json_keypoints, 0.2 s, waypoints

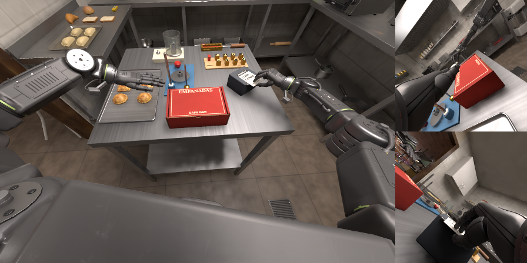R 707 -182 80, 39 62 -68, 36 58 73, 9, tips 13 25 104, 20 47 106, 6 48 106, -8 33 56, -18 33 50. L 488 282 121, 11 -27 -96, -37 88 -29, 25, tips 46 -87 62, 22 -121 81, 3 -129 86, -15 -122 82, -33 -103 71. Base. Head 9 58. Camera 122 12 491, 52 9 -85, 16 -99 0
{"right": {"points": [660.5, -256.3, 161.6, 702.1, -190.6, 69.1, 712.7, -173.8, 90.4], "thumb": [12.9, 25.5, 104.4], "index": [19.7, 46.9, 105.7], "middle": [5.6, 47.5, 105.9], "ring": [-8.3, 33.4, 55.6], "little": [-17.8, 32.7, 50.2]}, "left": {"points": [474.6, 315.1, 235.5, 479.4, 302.2, 114.1, 496.0, 262.6, 127.3], "thumb": [46.3, -87.2, 62.0], "index": [22.2, -120.7, 81.1], "middle": [3.5, -128.8, 85.9], "ring": [-14.8, -122.0, 81.7], "little": [-33.2, -102.9, 71.4]}, "base": [0.0, 0.0, 0.000], "head": [0.162, 1.007]}

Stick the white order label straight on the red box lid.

{"right": {"points": [660.6, -256.0, 160.9, 703.8, -187.6, 71.7, 711.1, -176.1, 86.3], "thumb": [12.8, 29.2, 104.3], "index": [19.7, 43.4, 105.3], "middle": [5.6, 47.5, 104.9], "ring": [-8.3, 33.4, 55.7], "little": [-17.1, 32.7, 50.3]}, "left": {"points": [474.9, 314.9, 235.2, 479.6, 302.1, 113.9, 496.3, 262.5, 127.1], "thumb": [46.3, -87.2, 61.9], "index": [22.3, -120.8, 81.0], "middle": [3.5, -128.0, 86.4], "ring": [-14.6, -121.4, 82.3]}}
